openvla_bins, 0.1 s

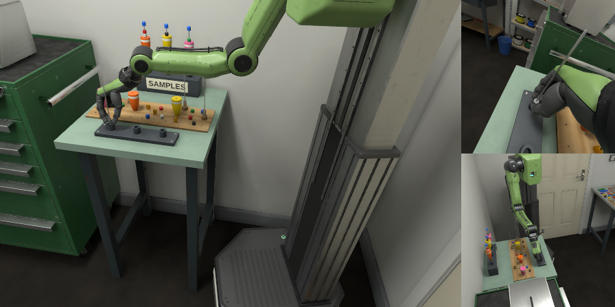R -381 -110 963, -13 91 39, -95 -23 22, 12, tips 15 31 124, 23 58 126, 6 58 125, -10 40 63. Base. Camera 548, 7 -81 -59

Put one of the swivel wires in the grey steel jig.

128 128 128 128 128 128 53 128 128 128 128 129 128 128 129 128 128 128 129 128 128 128
